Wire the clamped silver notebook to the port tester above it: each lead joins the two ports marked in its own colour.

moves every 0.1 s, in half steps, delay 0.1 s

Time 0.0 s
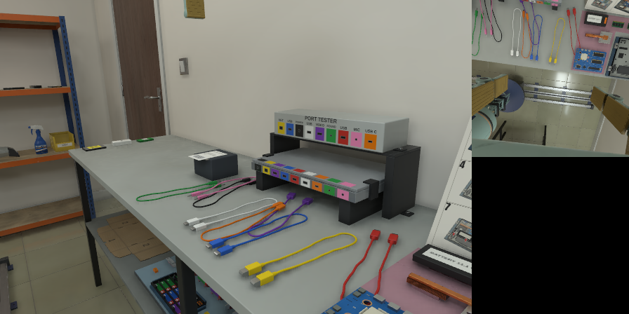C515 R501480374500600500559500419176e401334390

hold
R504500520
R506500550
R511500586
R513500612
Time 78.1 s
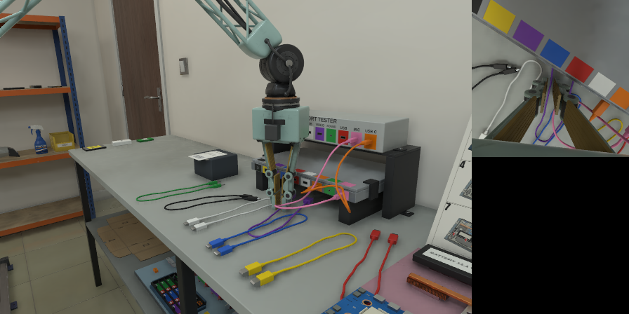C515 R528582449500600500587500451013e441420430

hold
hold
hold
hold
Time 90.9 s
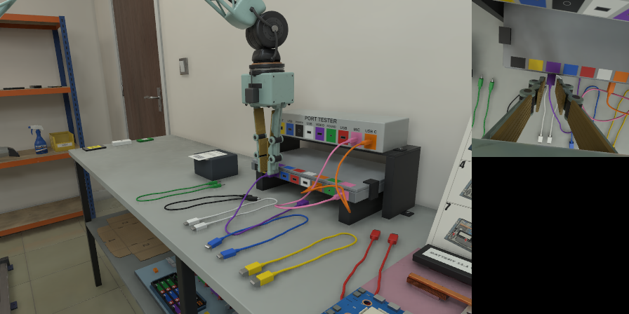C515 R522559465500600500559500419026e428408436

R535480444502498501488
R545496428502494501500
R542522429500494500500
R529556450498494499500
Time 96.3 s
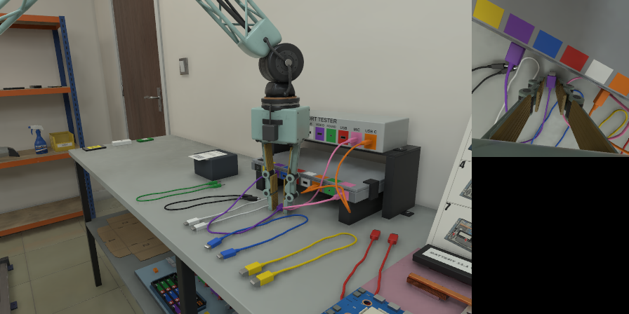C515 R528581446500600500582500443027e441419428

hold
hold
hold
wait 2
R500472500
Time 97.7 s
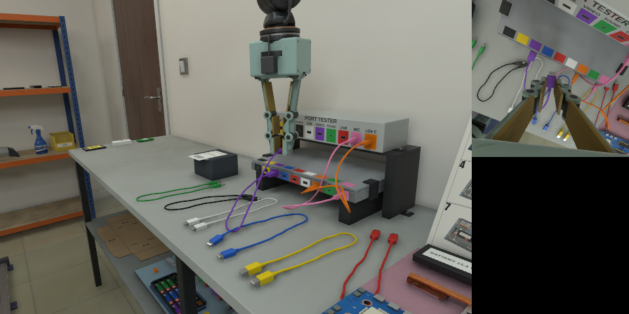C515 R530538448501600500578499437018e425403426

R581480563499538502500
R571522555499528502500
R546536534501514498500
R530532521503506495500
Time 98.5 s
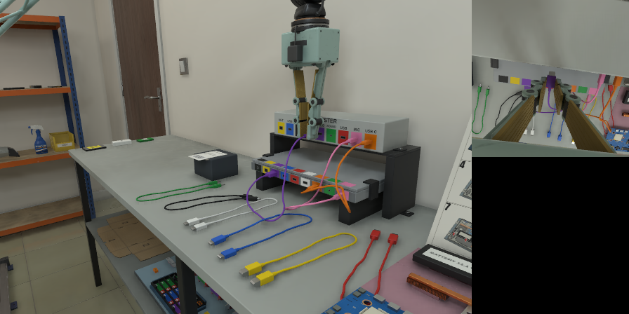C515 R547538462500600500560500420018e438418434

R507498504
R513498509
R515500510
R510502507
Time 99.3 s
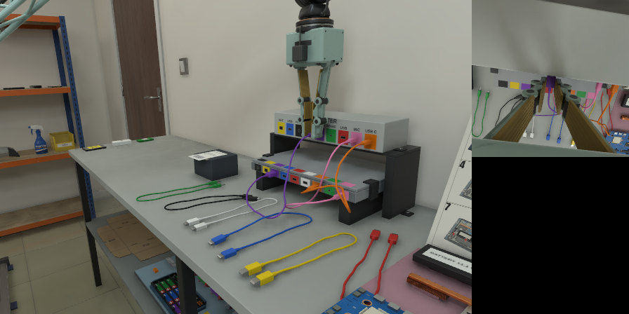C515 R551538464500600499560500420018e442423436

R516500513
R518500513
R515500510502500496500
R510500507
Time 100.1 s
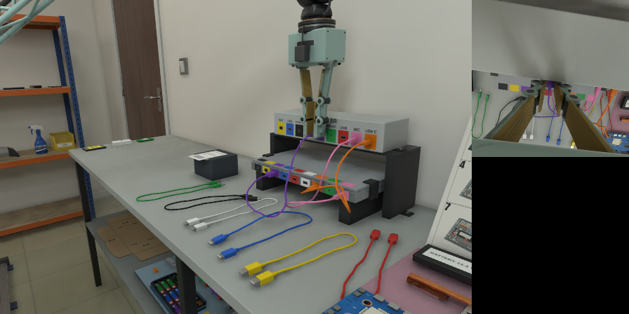C515 R552538465501600500560500420018e441422436

hold
hold
R496498498499500502510
R496498498500500500507
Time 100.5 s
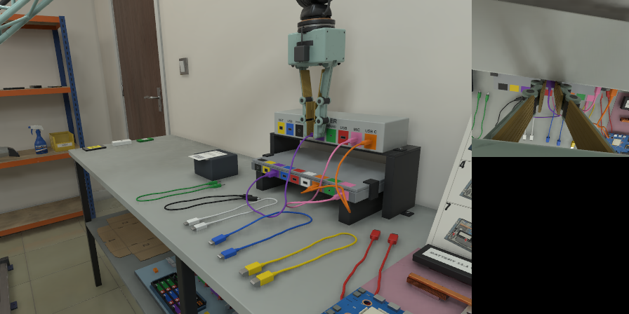C515 R552538465500600500559500420018e442423436

hold
hold
hold
R500500500
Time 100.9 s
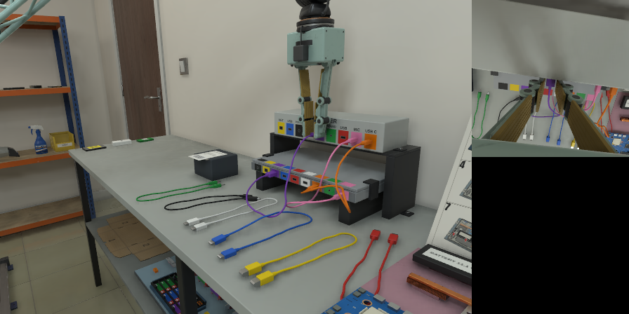C515 R552538465501600500559500420026e441422435

R496486498
R490462493
R462454495
R422474508499502502500
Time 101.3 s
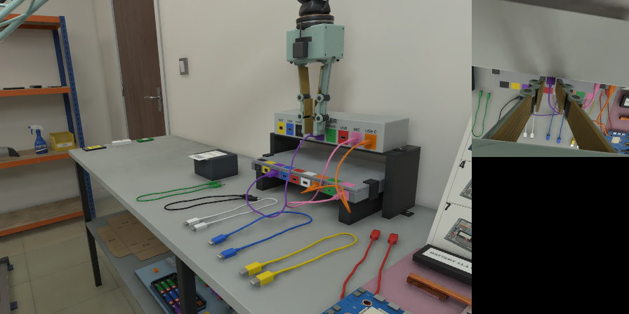C515 R548532464501600500559500420026e437417434

R394494528499506502510
R385504543499508502500
R385514552499508502500
R390530555501510503500
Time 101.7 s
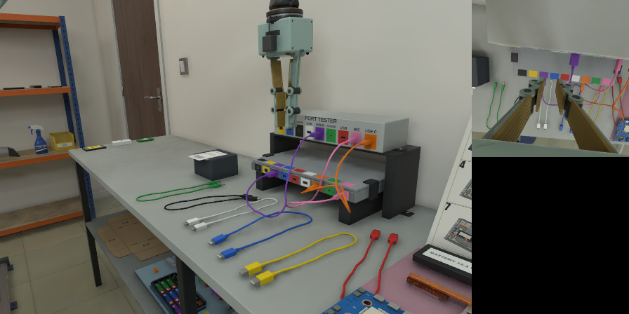C515 R527532470502600500556499417036e420402437

R395546553500510504500
R402560549500510504500
R407570547500510504500
R406572545501510503500
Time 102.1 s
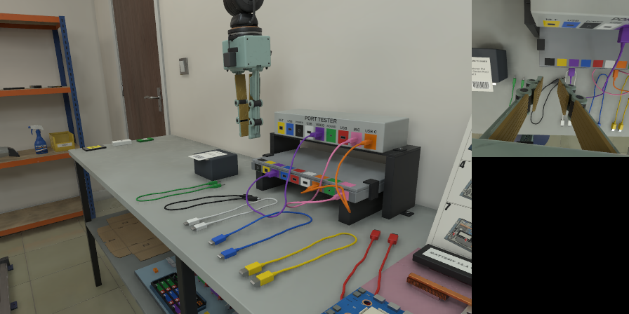C515 R502545483502600499548499412036e410396443

R411570543501510503500
R420564539503508504500
R437552531503504504500
R455536522501502503500
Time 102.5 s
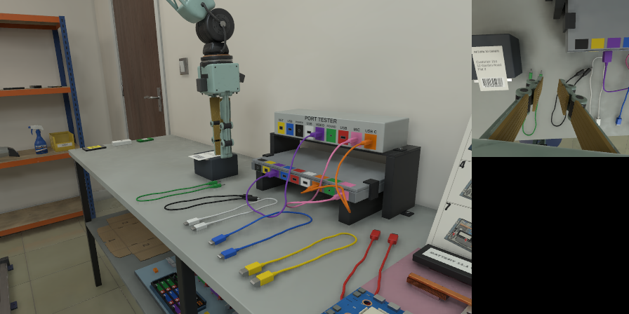C515 R486558491501600500543499410036e406396450

R476520513
R489508504
R497502501
hold
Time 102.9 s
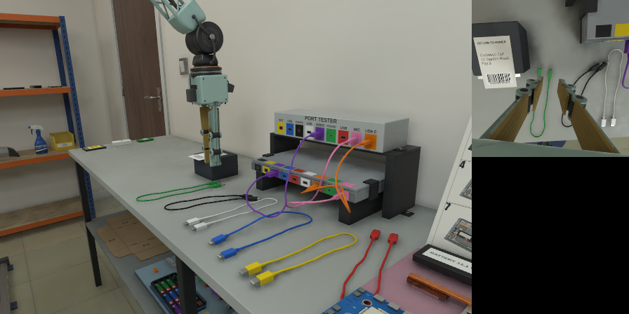C515 R482562493501600499543499410036e406396452

hold
R502530501502500501482
R502560501
R502578501
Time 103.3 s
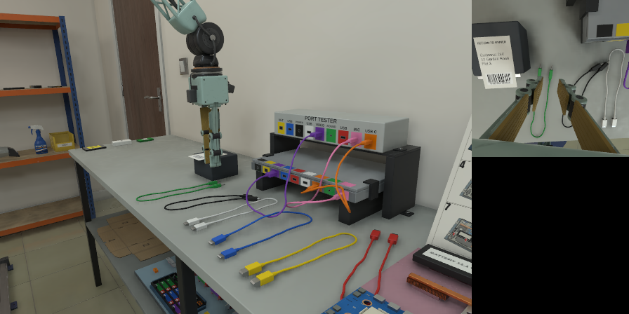C515 R482568493500600500543500410036e410399453

R498572499500500500500
R500558500
R500538500
R498516499
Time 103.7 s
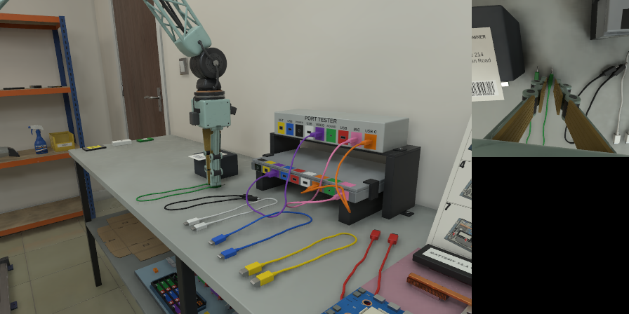C515 R482581493499600500543500410018e416406457

hold
R500502500500500500491
R500502500500500500482
hold
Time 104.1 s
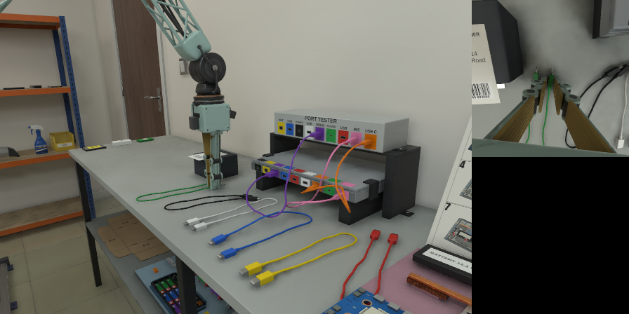C515 R482582493500600500543500410018e416406457

hold
hold
hold
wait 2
R501472503
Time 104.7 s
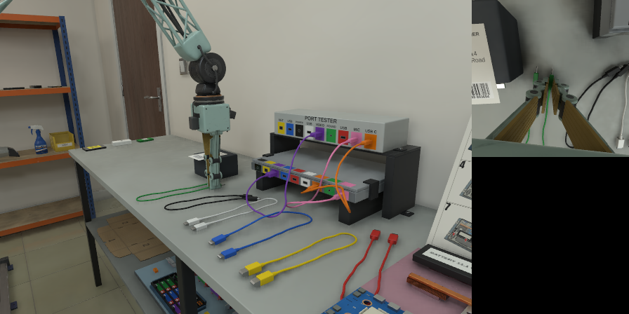C515 R482582493500600500543500410008e416406457

R502442501
R503408495500498500500
R513394487499496502500
R529392468499496502500
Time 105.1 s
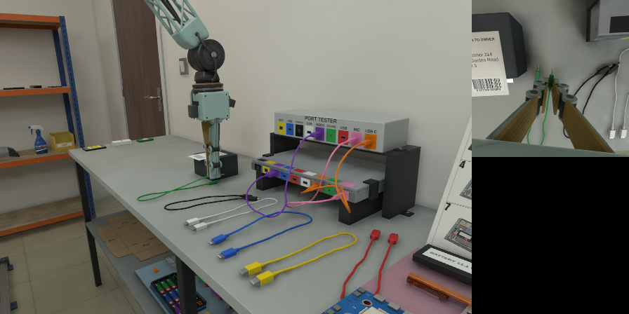C515 R483564492501600500544500410008e408397451

R549404451499494502500
R563416436499494502500
R571424430499494502500
R575430426497494501500
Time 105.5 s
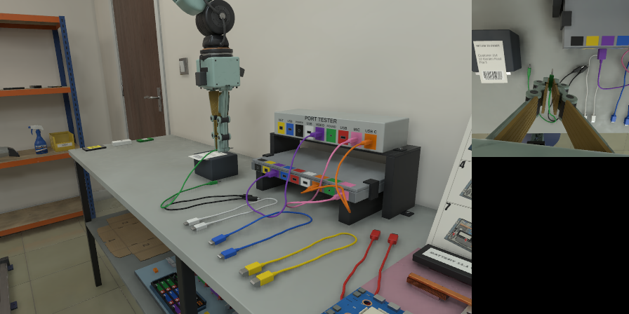C515 R493546481500600501548501412008e406392440

R577438422498494499500
R581450418496494498500
R587464411496492498500
R589482410496492498500
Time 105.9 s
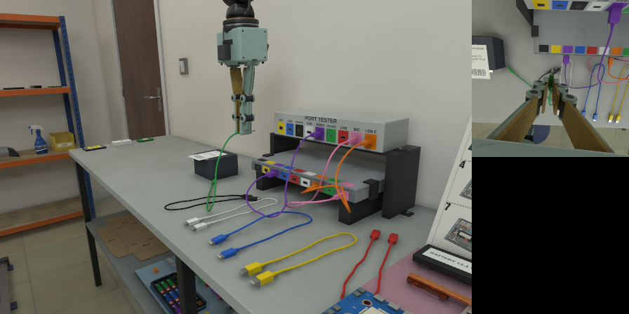C515 R513532462499600501553501415008e413395431

R590494409499494497500
R593502408499494497500
R591502407497494496500
R589504410497494496500
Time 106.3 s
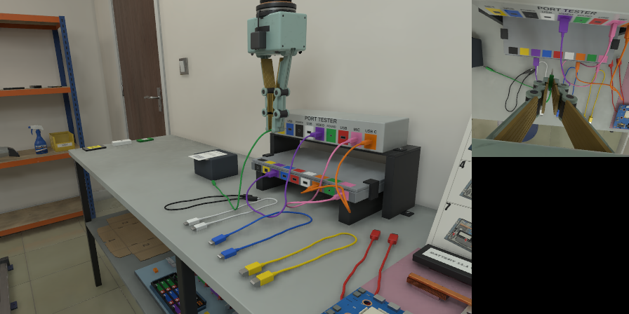C515 R532531443498600501557502418008e426403422

R581504418497494496500
R564504434
R546502452497498496500
R524502474
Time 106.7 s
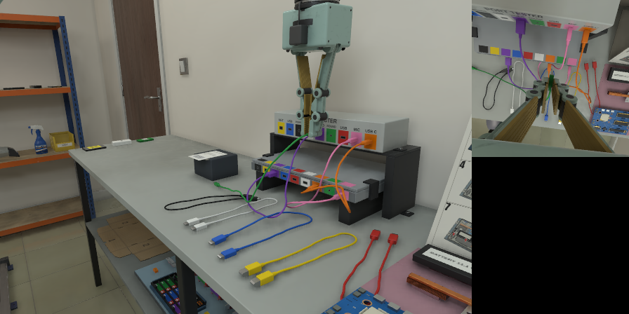C515 R546531429498600501559502419008e436412415

R509502491
R501502498
hold
R500502500
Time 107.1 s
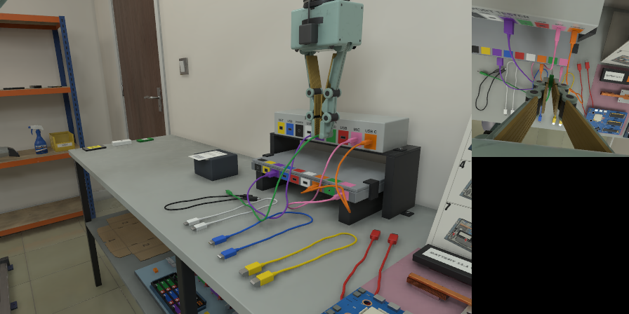C515 R548531427500600500560500420008e436412415

hold
hold
R502502501
hold
hold
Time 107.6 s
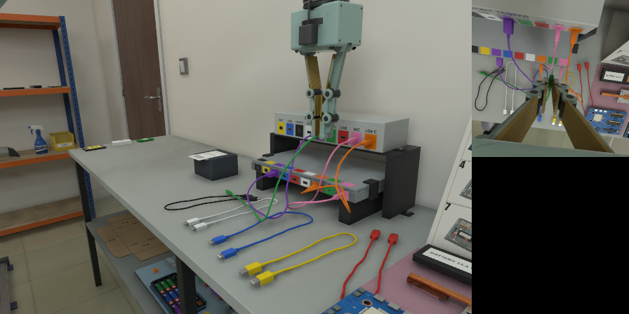C515 R548532427500600500560500420008e436412415

hold
R481516502
R467536504
R473562504
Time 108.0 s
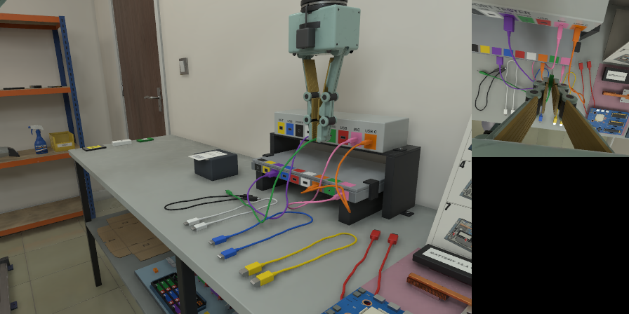C515 R543537428500600500560500420008e434410416

R487578503
R496582500
R498568499
R501558498
